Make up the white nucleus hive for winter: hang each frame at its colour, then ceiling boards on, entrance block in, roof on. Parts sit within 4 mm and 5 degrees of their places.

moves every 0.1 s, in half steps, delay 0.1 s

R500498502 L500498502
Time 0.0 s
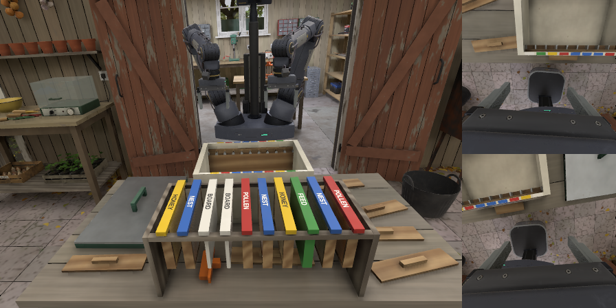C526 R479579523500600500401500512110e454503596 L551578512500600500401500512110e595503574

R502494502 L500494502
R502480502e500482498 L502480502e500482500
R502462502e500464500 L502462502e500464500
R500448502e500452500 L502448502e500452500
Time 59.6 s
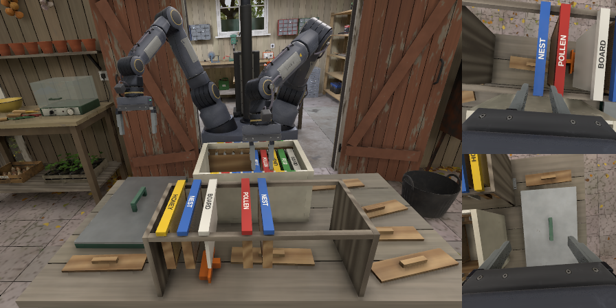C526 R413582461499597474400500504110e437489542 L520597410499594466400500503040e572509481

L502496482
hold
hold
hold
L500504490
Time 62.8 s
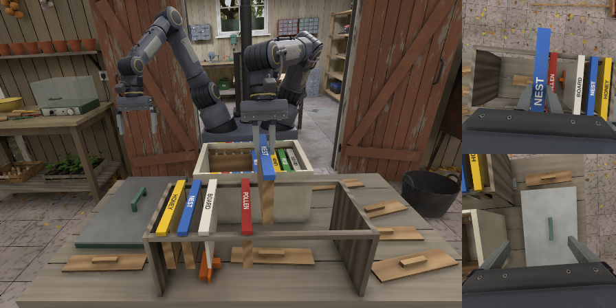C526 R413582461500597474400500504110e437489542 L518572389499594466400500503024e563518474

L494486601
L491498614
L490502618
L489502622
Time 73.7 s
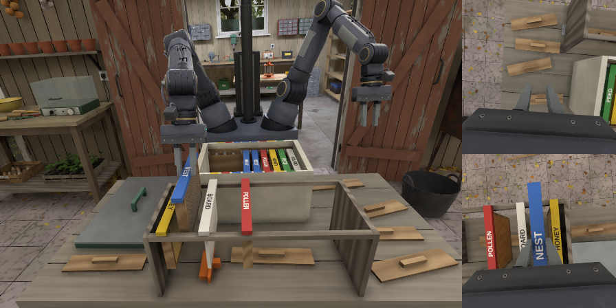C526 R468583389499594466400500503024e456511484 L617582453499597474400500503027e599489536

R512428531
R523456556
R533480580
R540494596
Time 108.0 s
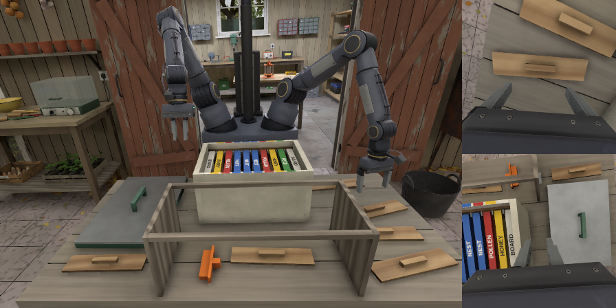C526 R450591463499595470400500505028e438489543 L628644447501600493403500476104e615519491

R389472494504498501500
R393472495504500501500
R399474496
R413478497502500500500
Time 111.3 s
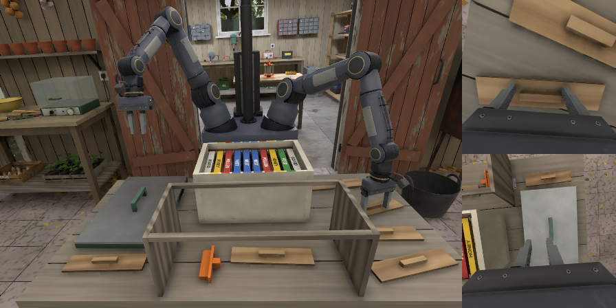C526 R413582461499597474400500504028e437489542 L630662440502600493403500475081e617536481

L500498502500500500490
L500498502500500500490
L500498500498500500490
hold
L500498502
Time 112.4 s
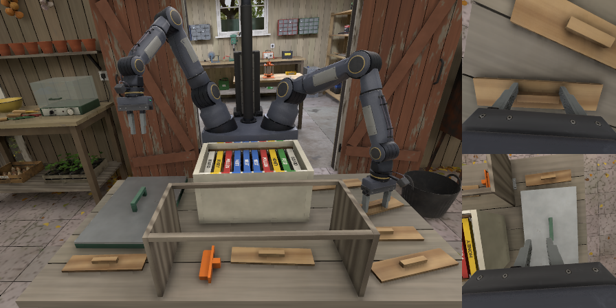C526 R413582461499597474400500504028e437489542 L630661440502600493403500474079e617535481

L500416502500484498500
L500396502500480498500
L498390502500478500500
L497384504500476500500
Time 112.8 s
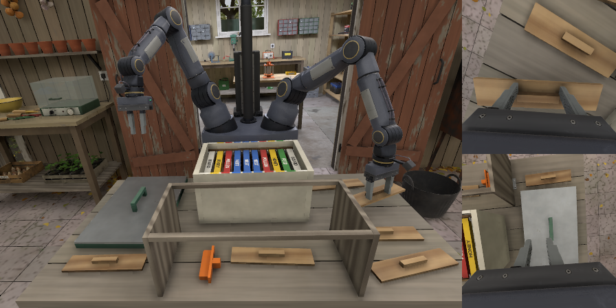C526 R413582461499597474400500504028e437489542 L630643439504600493407501463079e613523486

L493384505502474498500
L484388509502472498500
L469388510502468498500
L454402517502464500500
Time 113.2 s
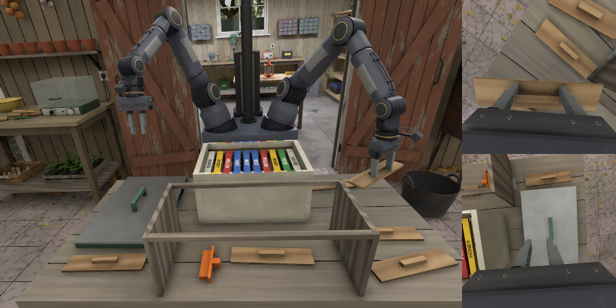C526 R413582461499597474400500504028e437489542 L628620441506600495416502446079e605508495

L441412521502462498500
L427430528500462498500
L414444531500462498500
L405464534502462500500e472472537
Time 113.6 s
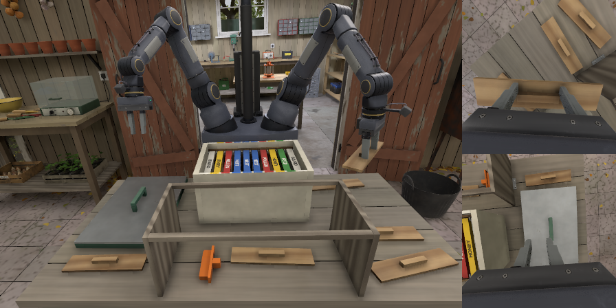C526 R413582461499597474400500504028e437489542 L615603445508600497434503425079e596497505

L397476534502462500500
L390488537502462500500
L388496538502464500500
L388500538502464500500
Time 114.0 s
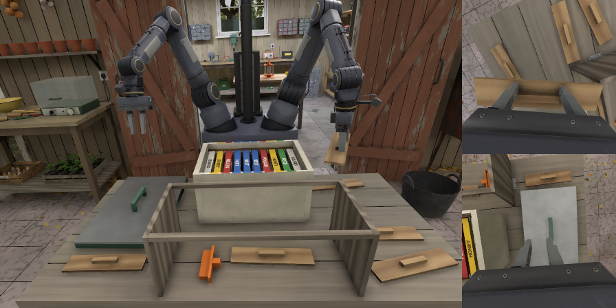C526 R413582461499597474400500504028e437489542 L593599452509600500455504411079e590492512

L390500537502464500500
L390502537502464500500
L390504537502466500500
L399508535502468500500
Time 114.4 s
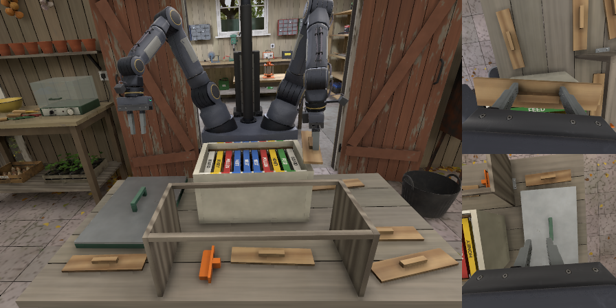C526 R413582461499597474400500504028e437489542 L571599459509600504479505402079e583489514

L412512533502474500500
L436514524502482500500
L460510514500488502500
L482504507
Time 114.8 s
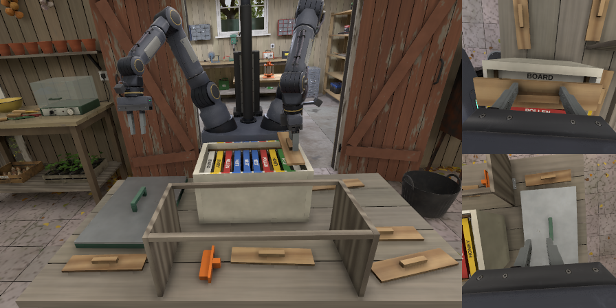C526 R413582461499597474400500504028e437489542 L555602464509599506494507400079e574489512

hold
L502500502
hold
hold
L512498502500504500500
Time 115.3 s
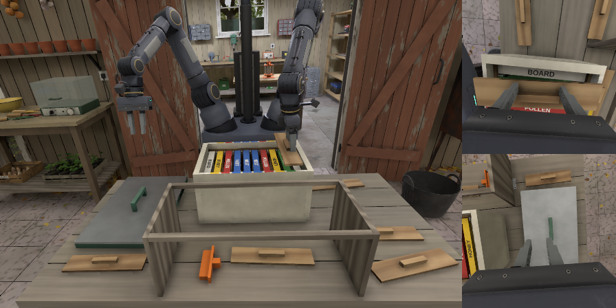C526 R413582461499597474400500504028e437489542 L553602464507600506497506400079e573489511

L522502502500506500500
L524512503
L516522501500502500500
L506526499
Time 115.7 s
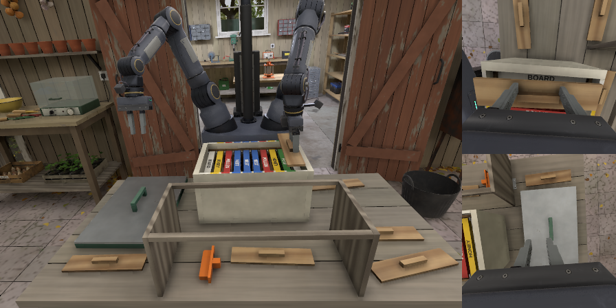C526 R413582461499597474400500504028e437489542 L556604465507600506494506400079e575489511

L503526496
L501522496498500502500
L500522498496500501500
L502522500494500501500
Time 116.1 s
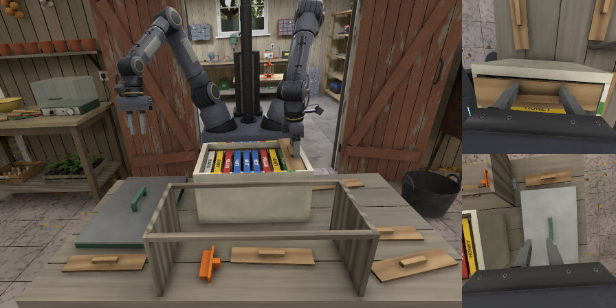C526 R413582461499597474400500504028e437489542 L557610464507600505494506400079e573491507

L504522503492500500500
L505518503492500500500
L507514504
hold
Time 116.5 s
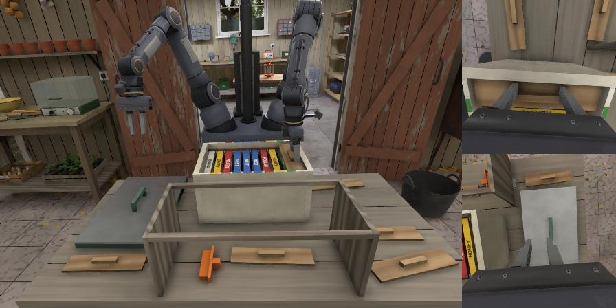C526 R413582461499597474400500504028e437489542 L557614464507600500494501400079e571491506

L502502502
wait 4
L504500503
hold
hold
L504500503500500500500
hold
hold
R499508494500500502540 L504502503500500500513
R495520483498500502540 L504500503
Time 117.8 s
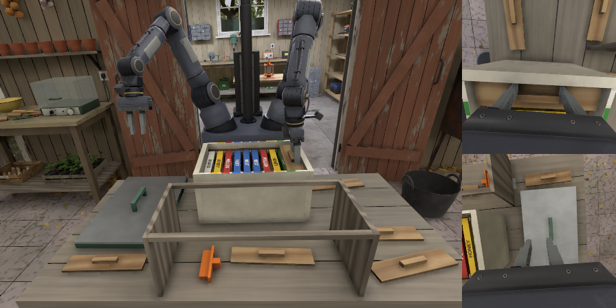C526 R413582461499597474400501504028e437489542 L558615464507600500494500400079e571492505

R489540465496500499540 L504488503
R482556449496500499540 L504472503
R479570434496498501540 L504444501
R478576428494498501540 L504422501500502500500
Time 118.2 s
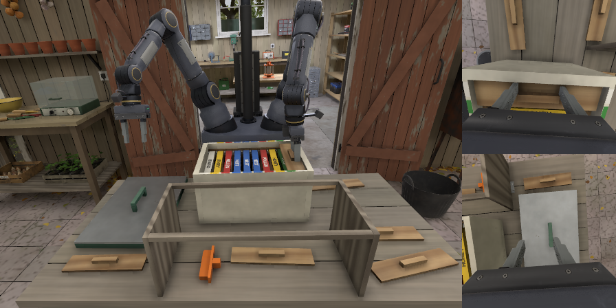C526 R410590454500596472400501504061e433492533 L558612464507600500494500400079e572491507

R476582426492500500532 L510412500500506500500
R474580427492500500500 L516422499500512498500
R474580425491500502500 L529446498499520496500
R474580425493498503500 L540468494499526496500
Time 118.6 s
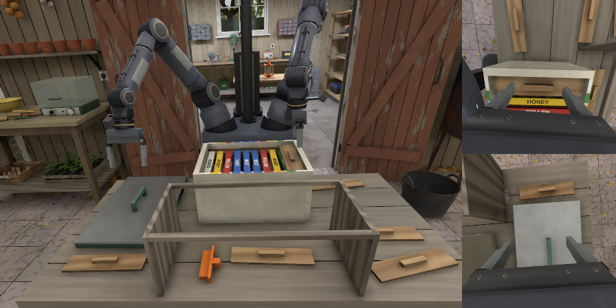C526 R405607438500595469400501503104e425502515 L560597464507600499489500401092e580487519

R475582423494498501500 L548482494499532496500
R474582425492500500500 L553486492499538496500
R474582425492500500500 L555488493499540496500
R474580425491500502500 L557490493499540496500
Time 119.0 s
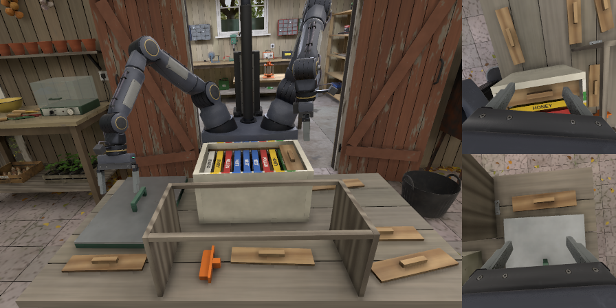C526 R400623423500594465400500502104e419517500 L568592462510599497468500405092e585487524

R476574430494500501500 L555490493497538495500
R480566439494500501500 L553490492497538495500
R484546456 L553490492497538495500
R490528471496500501500 L555490491497538495500
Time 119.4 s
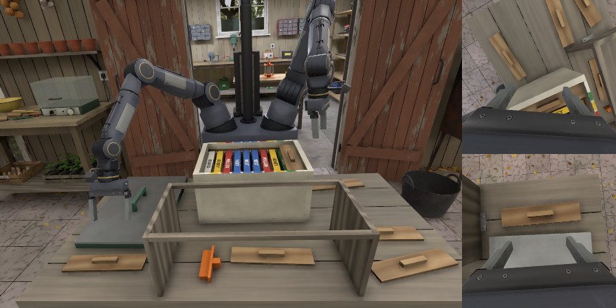C526 R395638410500592461400500502104e415535489 L578590461511599493446500416092e590487528

R497510487 L555488493497538495500
R500502498 L553488492496538497500
L553490492496538497500
L553490490495538497500
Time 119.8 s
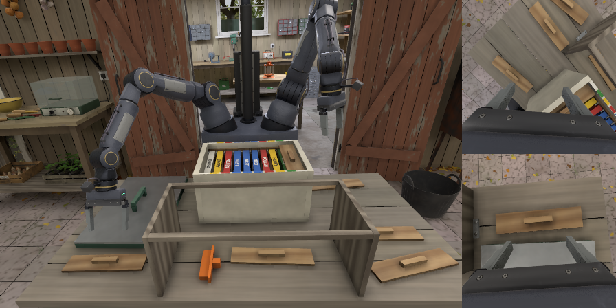C526 R394644405499591460400500502104e414541486 L590588458511599487423500436092e593488532

L553490492495538497500
L553488492496540497500
L553490492496538497500
L551490492496538499500
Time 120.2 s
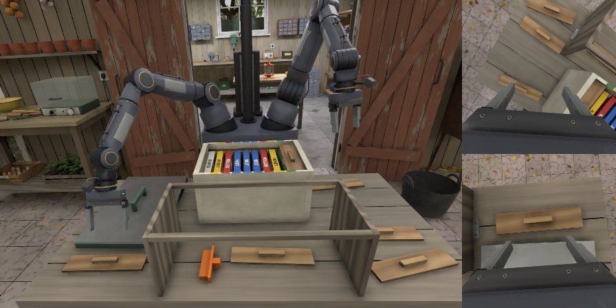C526 R394644405499591459400500502104e414541486 L601586456508598481409500459092e596488535

L551490492494538499500
L549488492494538499500
L546490493494536499500
L542492494496532499500
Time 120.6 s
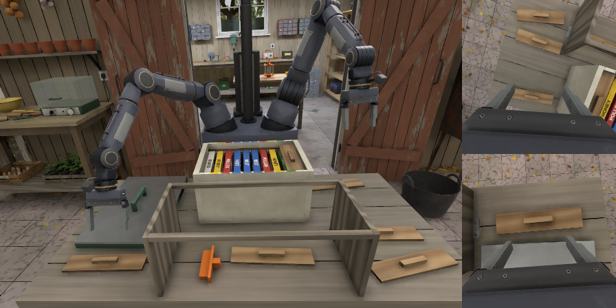C526 R394643405499591459400500502104e414541486 L611584454503597476401500485092e596488535

L529494496498524500500
L519494498498516500500
hold
L504498501
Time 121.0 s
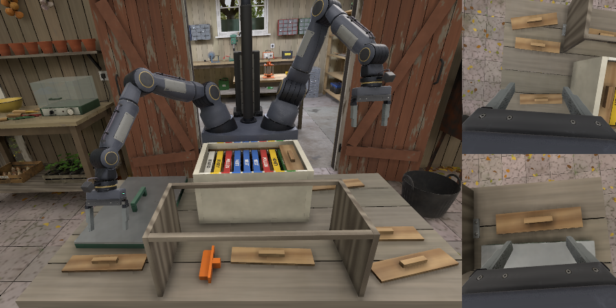C526 R394643405499591459400500502104e414541486 L617583453499597475400500503092e597488534

hold
hold
R500506490
R499516475
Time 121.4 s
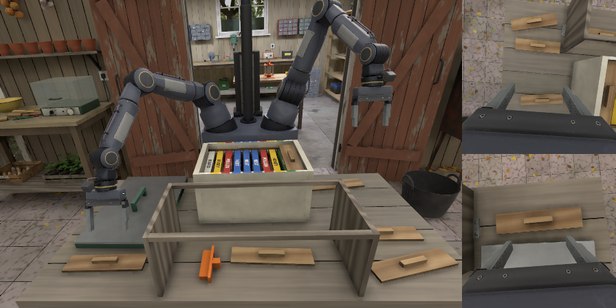C526 R394643405499591459400500502104e414541486 L618582453499597474400500503092e597488534

R499536453
R499550436500500500488
R501558437
R501558447
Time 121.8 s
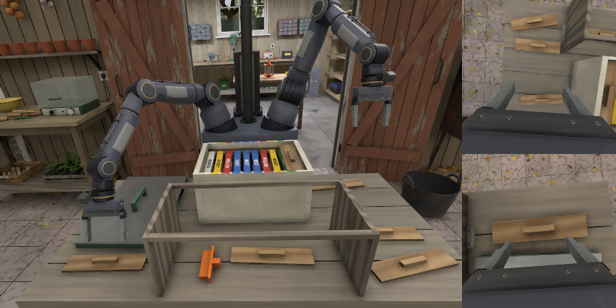C526 R393649398499591460400500502104e417552480 L618582453499597474400500503092e597488534

R500546469
R500532490
R498514500
R500506502
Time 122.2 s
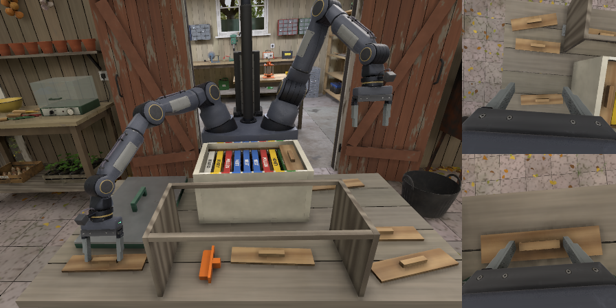C526 R393660388499592460400500502092e421569476 L618582453499597474400500503092e597488534

hold
R502498502500500500460
R502498502500500500460
R500498502500500500460
hold
R500498502500500500460
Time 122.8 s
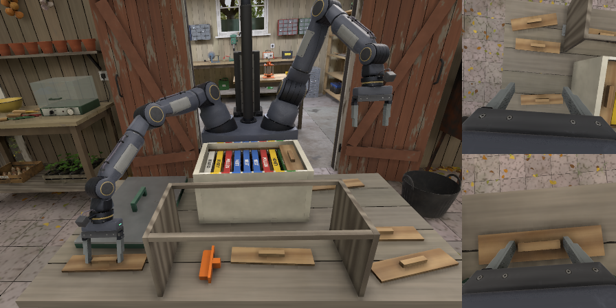C526 R393661388499591460400500502086e421570476 L618582453499597474400500503092e597488534

R502498502500500500490
R502498502500500500490
R502498502500500500490
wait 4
R502484500500498500500
R502466500500494500500
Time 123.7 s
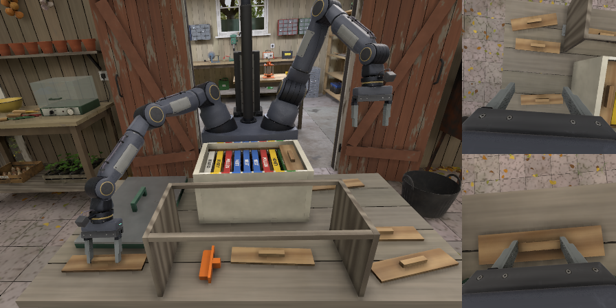C526 R393661388499592460400500502079e421570476 L618582453499597474400500503092e597488534

R502434500500486500500
R503408505500478500500
R504388503498474500500
R505382503500472498500
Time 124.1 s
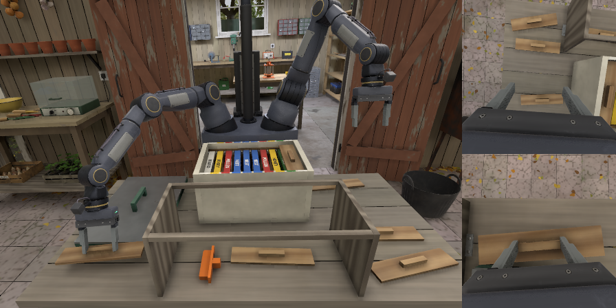C526 R394647388504591460400500491079e419562477 L618582453499597474400500503092e597488534

R507380506500470498500
R513378509500466498500
R522380521500464498500
R533386529500462498500
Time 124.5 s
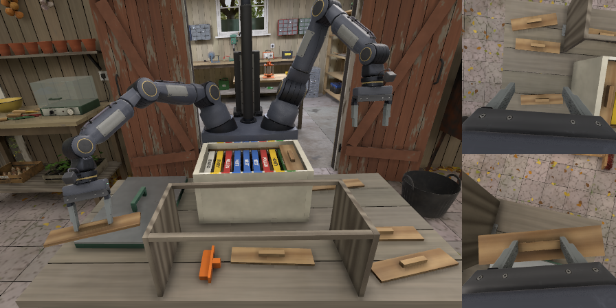C526 R396623389514591462405501469079e417549481 L618582453499597474400500503092e597488534

R547400542500460498500
R559416553500460498500
R570432565500460498500
R579450575502460498500
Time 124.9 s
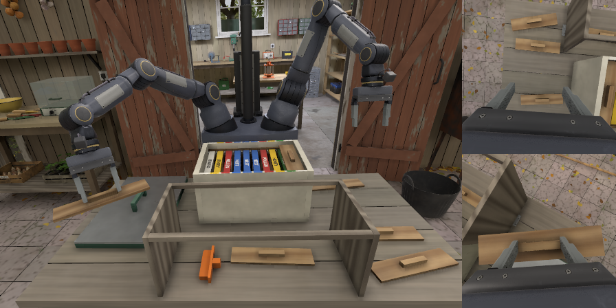C526 R404605397523591466416502446079e417533488 L618582453499597474400500503092e597488534

R586468581502462498500
R591482584502464498500
R595492587502466498500
R593498586502468498500e502458549
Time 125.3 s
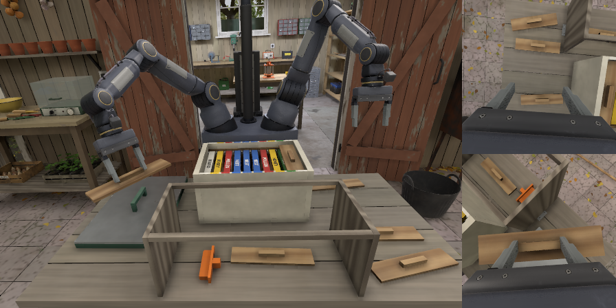C526 R423598415532591476435503424079e417518500 L618582453499597474400500503092e597488534

R589502585502468498500e503464546
R590502588500466498500
R593500586500468498500
R593500586502468498500
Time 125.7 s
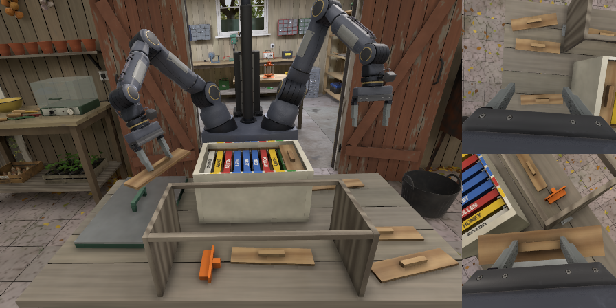C526 R439598429537591483452504413079e418510510 L618582453499597474400500503092e597488534

R593498586502468498500
R589500585502468498500
R590502588502468498500
R589504585502470500500
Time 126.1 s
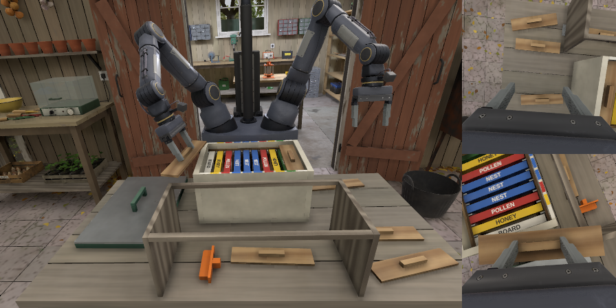C526 R460598449541591494475505403079e422503517 L618582453499597474400500503092e597488534

R582506578502472500500
R572512570500476500500
R553512552500484498500
R534508535500490498500
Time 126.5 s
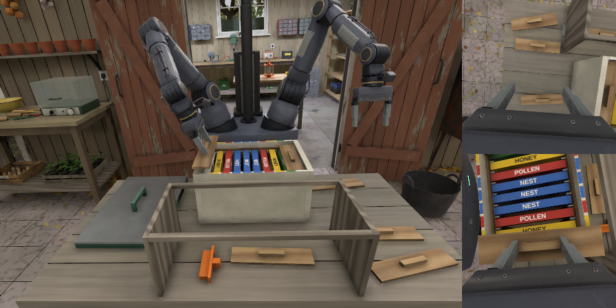C526 R476601464540591502494505400079e425500519 L618582453499597474400500503092e597488534

R517502518
R505500507
hold
hold
hold
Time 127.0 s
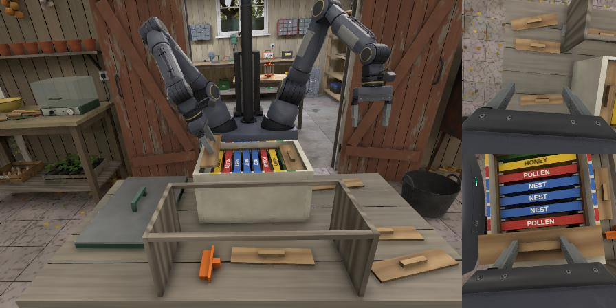C526 R479601467541591504497506400079e426499519 L618582453499597474400500503092e597488534

R500510502
R500522502
R500528500
R498526498
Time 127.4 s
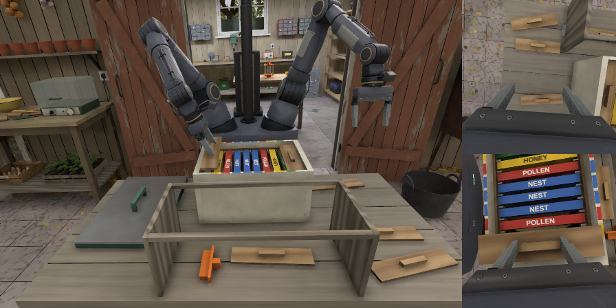C526 R479604467541591504497506400079e425500518 L618582453499597474400500503092e597488534

R498524498
R498522498498500502500
R498522500494500501500
R495522503492500500500
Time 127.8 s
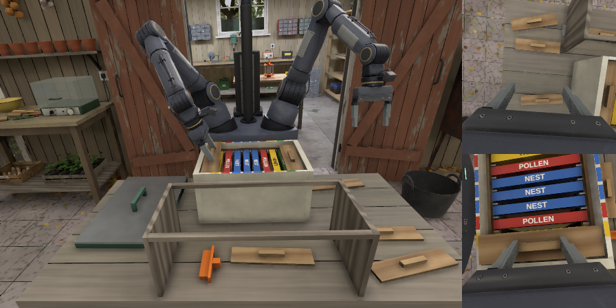C526 R479610466541591503496505400079e424503514 L618582453499597474400500503092e597488534

R495520505494500501500
R495514503494500501500
R498508502
hold
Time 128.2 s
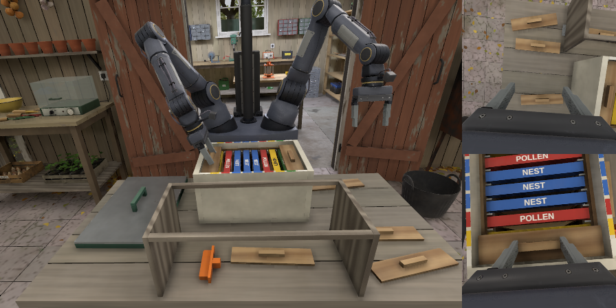C526 R478614467540591499497500400079e424504513 L618582453499597474400500503092e597488534

hold
hold
R500498502500500500513 L501510496500502500512
R498496502 L500524488502502498500
R498486502 L501548476504500499500
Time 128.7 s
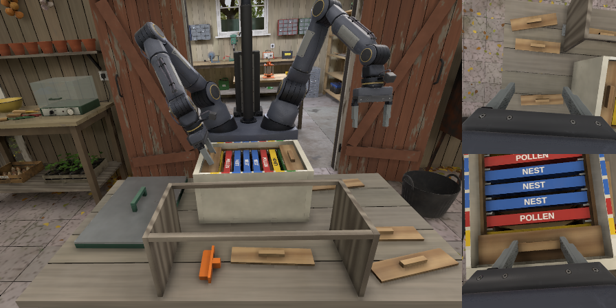C526 R478614467541591499496500400079e423504513 L618584452499597474400500504092e597489533

R498470502 L501566464506500499500
R500442502 L503582454508500500500
R500422502 L505590448508500500500
R494416501500506500500 L505596448508500500500
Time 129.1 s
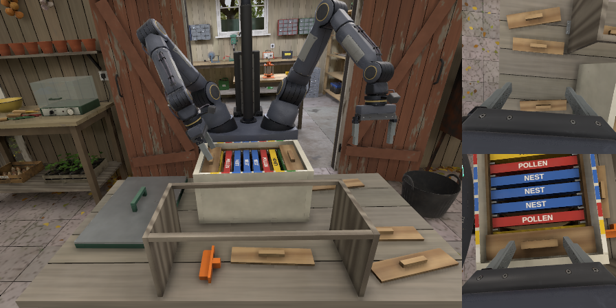C526 R478606467540591499496500400092e425501517 L618598444499598480400500504104e596492517

R484424501500512500500 L505598448506500499500
R470446498500520502500 L503596445506500499500
R458466497502528502500 L503596445508500500500
R452484494502534502500 L503594445508500500500
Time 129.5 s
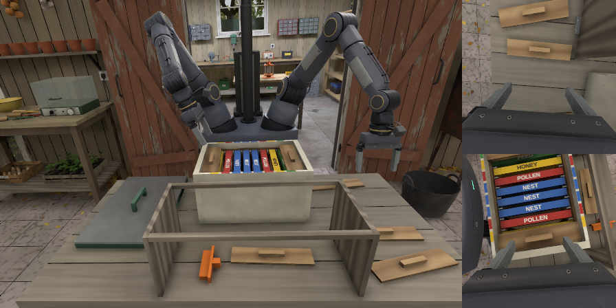C526 R473592466539592494486500401092e429494530 L619619432499599485400500504104e597504495

R446490495501538504500 L503594445506500499500
R444490497501538504500 L502588449506500499500
R442490496501540504500 L503578456506500499500
R444490495502540502500 L502556468
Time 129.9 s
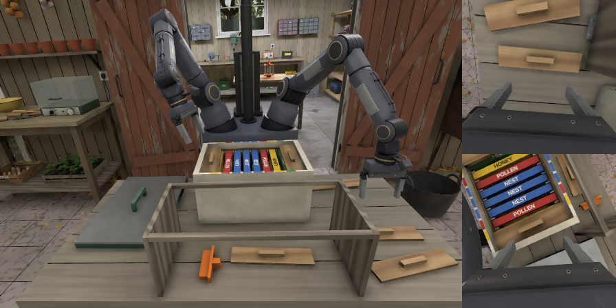C526 R462590465534593485460500408092e432492537 L620638421499600492400500504104e598521478

R444490497502538502500 L502534480
R444490497501538504500 L502514492500500500500
R442490496503540505500
R444490497504540503500
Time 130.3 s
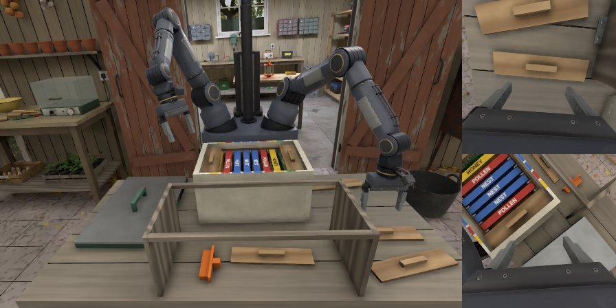C526 R451588463527594478437500423092e435490542 L621645417499600493400500504104e598530473

R442490496504540503500
R444492497502538502500
R444490497502538502500
R443490499504538503500
